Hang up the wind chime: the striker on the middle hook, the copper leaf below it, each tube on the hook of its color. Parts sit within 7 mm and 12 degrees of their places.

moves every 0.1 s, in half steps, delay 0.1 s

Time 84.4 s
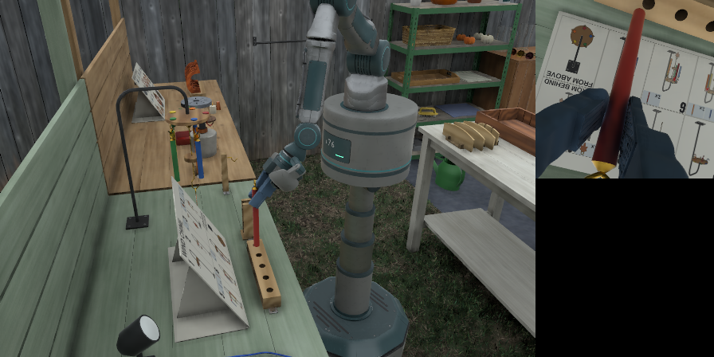C527 R485663534439578486521500402017e543524574

R441452581
R439462587500502500500
R442470592
R447474596502502501500
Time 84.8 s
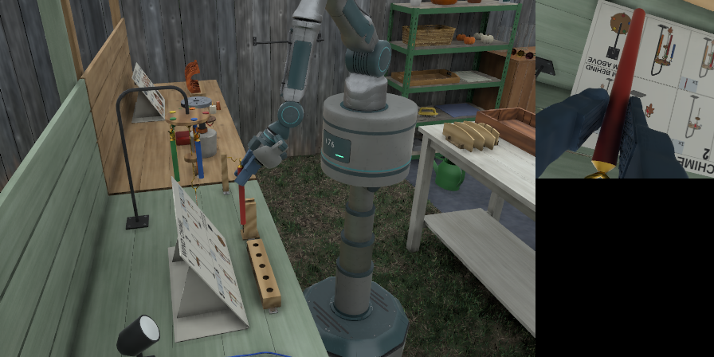C527 R473655551439578486521499402017e536516588

R454478600
R462482603500502500500
R466484607500502500500
R472484609
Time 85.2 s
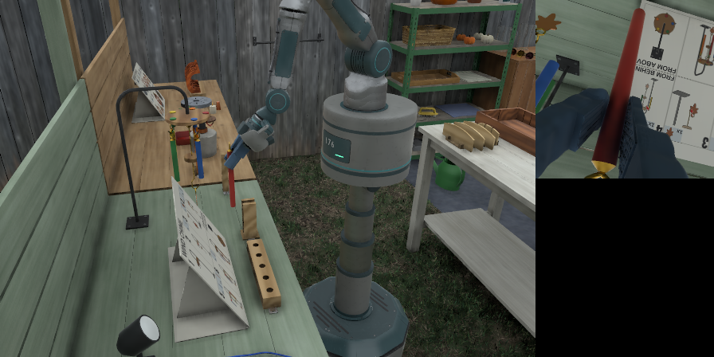C527 R466652569439578487520499402017e531512597

R478486609
R481488606
R485490594
R489490579
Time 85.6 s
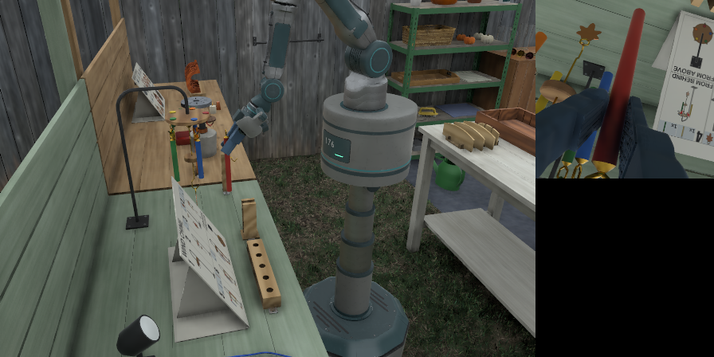C527 R461649594438578487520500402017e525508615

R493492559
R495494540
R496498520
hold
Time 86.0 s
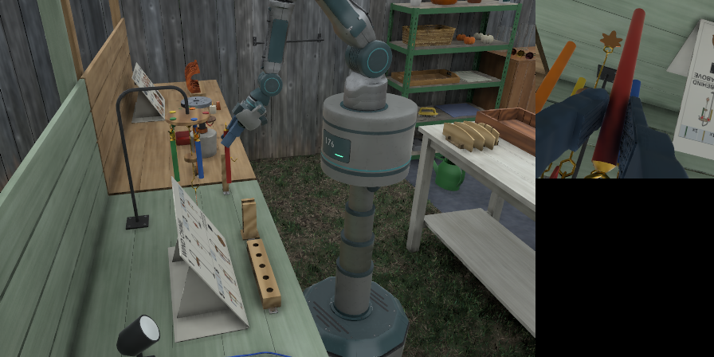C527 R461648603438578487520500402017e525506621

hold
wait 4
R497500503
hold
hold
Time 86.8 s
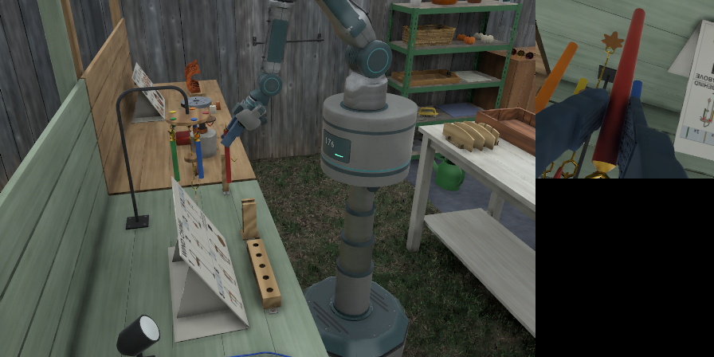C527 R460648603438578488520500402017e524507621

R497498500
hold
R494496508
R485494519
R474492528
R465490536
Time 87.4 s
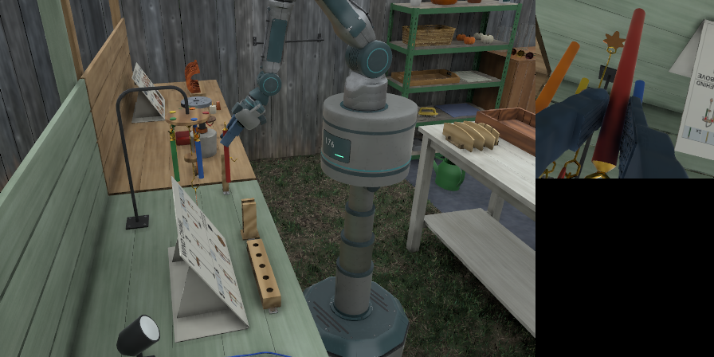C527 R459648604438578488520500402017e524507622

R462492531
R465498515
R467504502
R473508496
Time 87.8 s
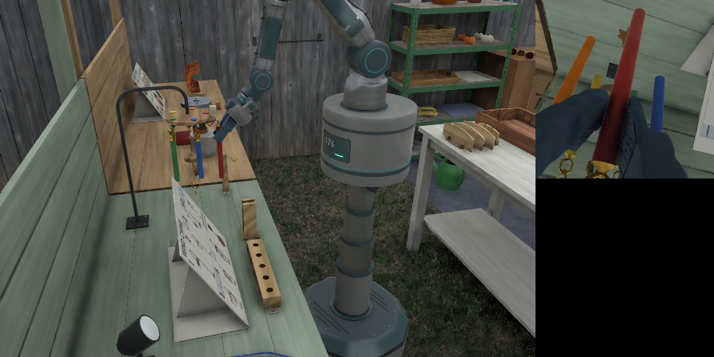C527 R452647609438578487520500402017e521508626

R475510495
R480512496
R484514497
R490514500
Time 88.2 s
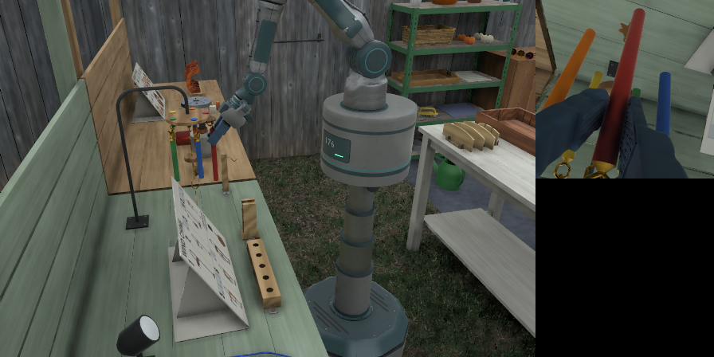C527 R447650608438578488520500402017e518511626

R494510501
R497504500
hold
hold
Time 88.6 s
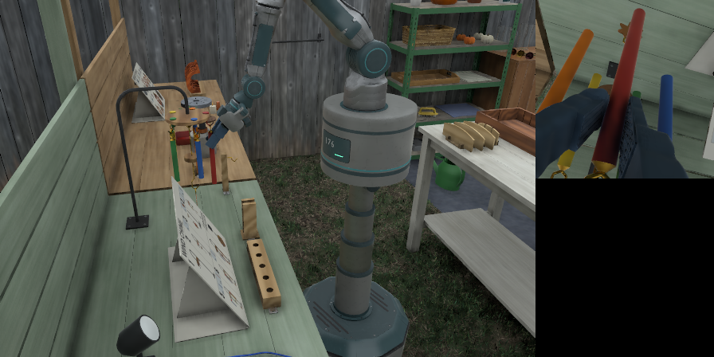C527 R446652608438578488520500402017e517512625

hold
R499498502500500500510
R499498502500500500504
hold
hold
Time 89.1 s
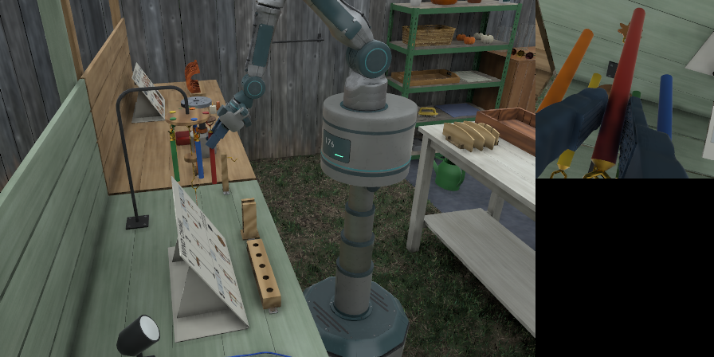C527 R447652608438578488520500402024e517512625

hold
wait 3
R506500499498500499507
R518500500
R534498502
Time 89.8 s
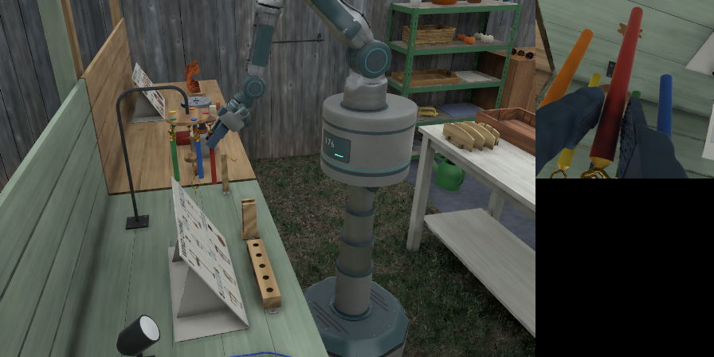C527 R448652608438578487520500402024e517512625

R549500509
R561514514
R567530516
R567542516
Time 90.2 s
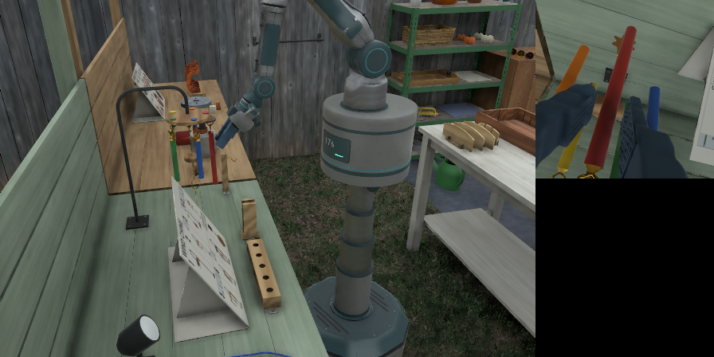C527 R459654609438578487520500402028e518511624

R558544514
R544536513
R529524509
R515512504
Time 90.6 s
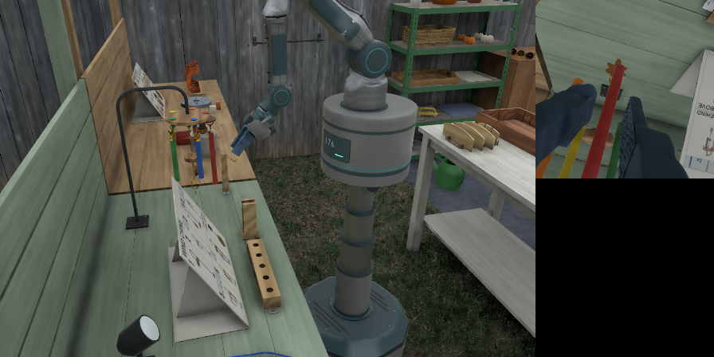C527 R470662612438578487520500402028e513517622

hold
hold
hold
R491496505499494502500
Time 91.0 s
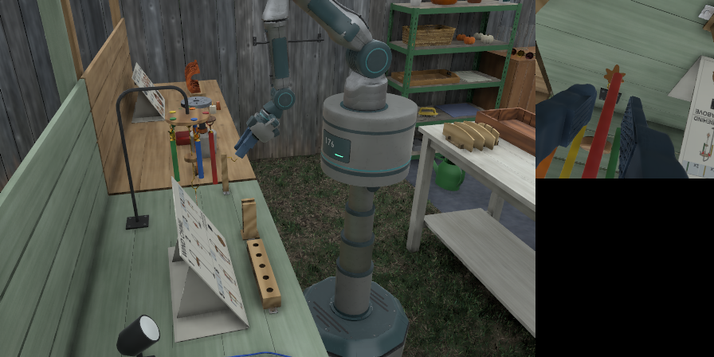C527 R471663612438578487520500402028e513518621

R483496512499488504500
R472496521498478506500
R463494526496470507500
R456492531495466509500
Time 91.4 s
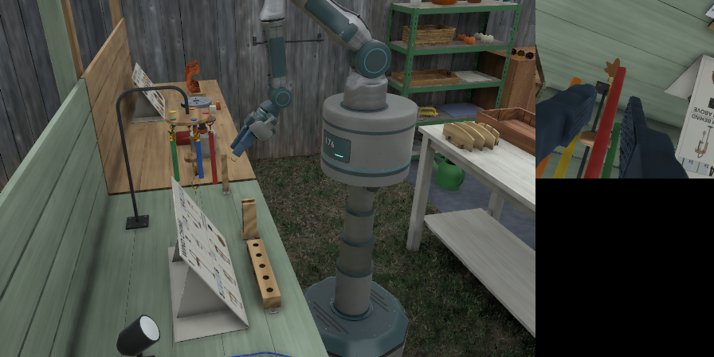C527 R467662615438576480531500405028e510518627

R453490532494464511500
R452490530493462512500
R451490532493462512500
R452490533491462511500
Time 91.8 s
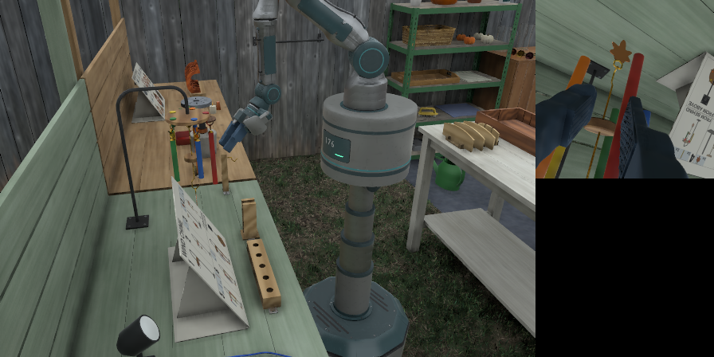C527 R458661621440570461554500416028e507521644

R453490532490462510500
R453490532488462511500
R452490530487462510500
R453490529488464508500
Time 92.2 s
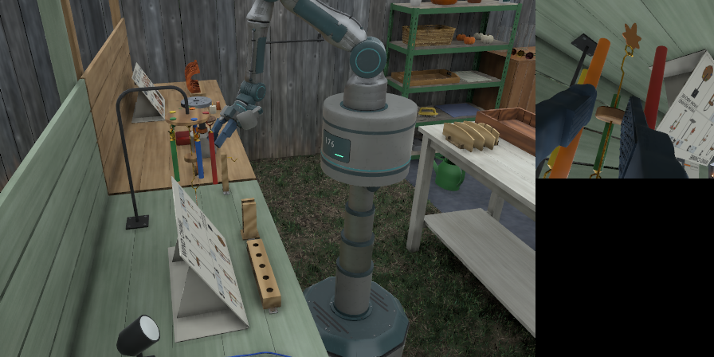C527 R447659628449560438577500436028e504528663

R452490527488464508500
R453488526485464509500
R451488525484464507500
R451488519484464507500
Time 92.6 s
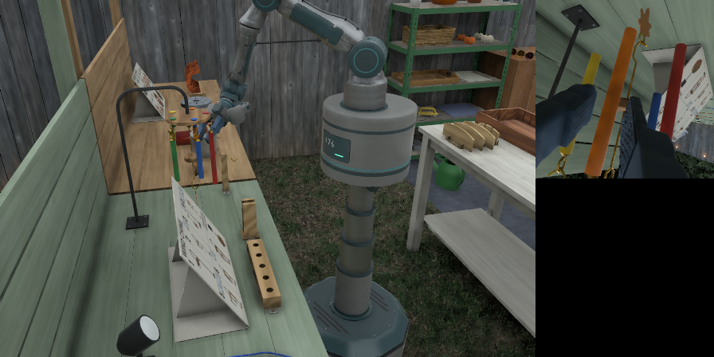C527 R438656634465551422591500459028e500538672

R450488513485464506500
R448486504483464504500
R447486495482466503500
R447488480483466502500
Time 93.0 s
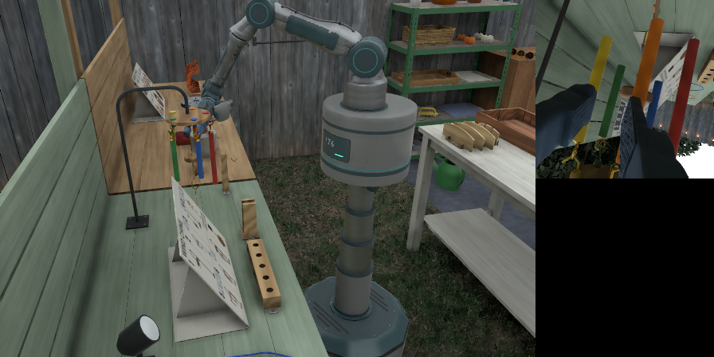C527 R429654636483542411598499481028e496549675

R447488470485466503500
R451488462487468503500
R458492463490474500500
R469494469493480499500
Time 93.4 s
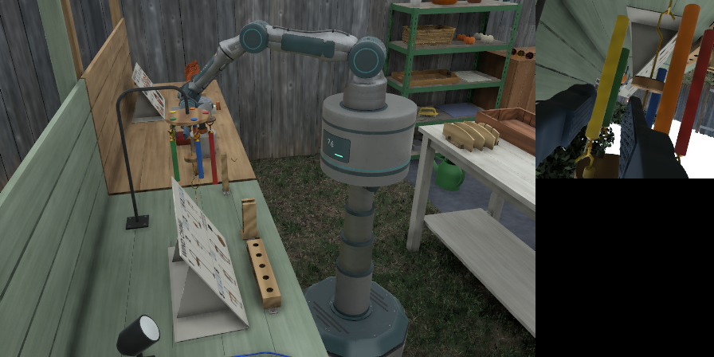C527 R419651629508533406600499508028e488576670

R481496479494488501500
R490496490
R495496496499500502500
R497498500
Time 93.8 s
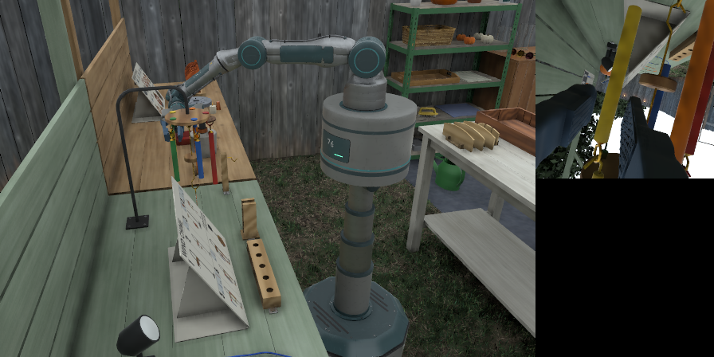C527 R416651626513531406599499514028e487584668

hold
R498500499
R500498487
R504496473
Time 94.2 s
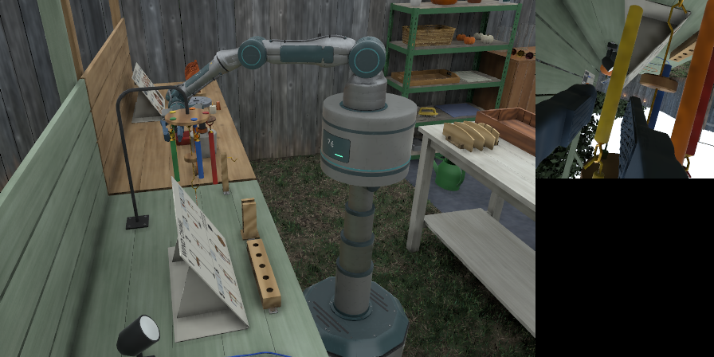C527 R416651625513531406599500514028e487583667

R507496457
R508496449
R504496454
R503498461
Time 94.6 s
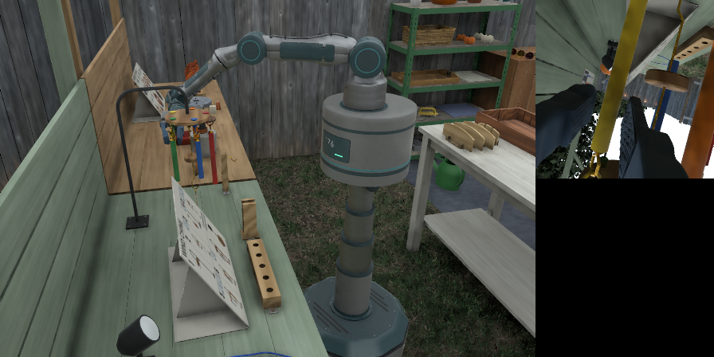C527 R418651615513531406599500514028e486578663

R499498473
R495498481
R496498489
R498500496
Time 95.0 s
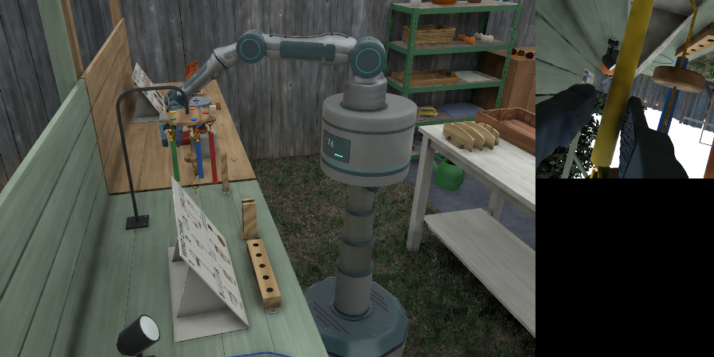C527 R417650611513531406599500514028e486577660

hold
R499500504498500499485
hold
R499498502
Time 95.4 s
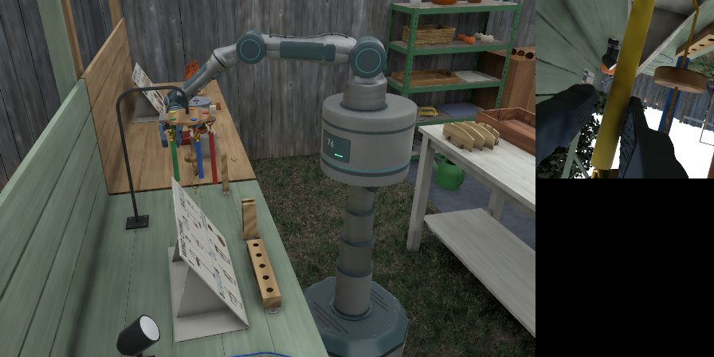C527 R417651611513531406599499514025e486578660

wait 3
R499498502500500500496
hold
hold
R499498502499506502500
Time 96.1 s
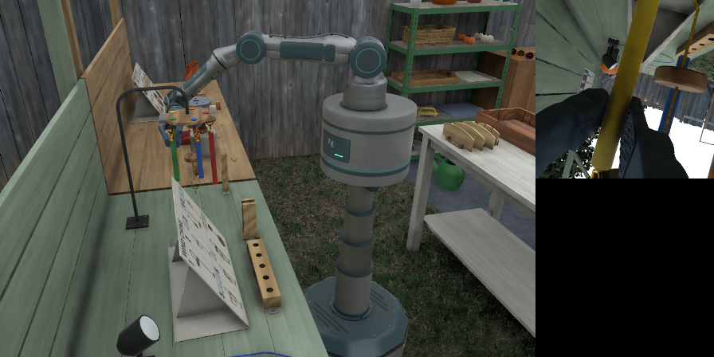C527 R417650611513531406599499514017e486577660

R497498500499510502500
R499498502500516500500
R497498500501518498500
R497498500501516498500
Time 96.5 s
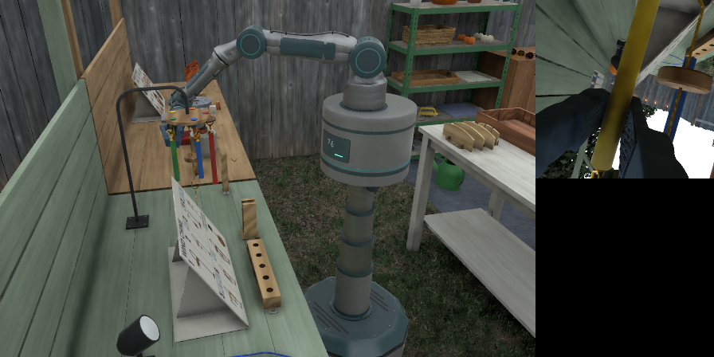C527 R417650610503530405600500503017e487570661

R497498500500510500500
R497498500500506500500
hold
hold
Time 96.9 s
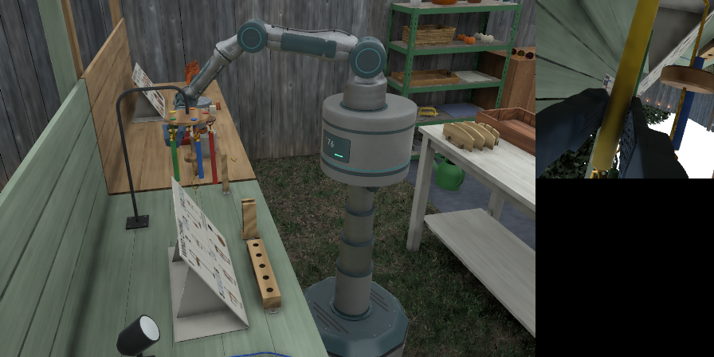C527 R417650610498531405600500498017e487567661

hold
R499500502500500500510
R499498502500500500505
hold
hold
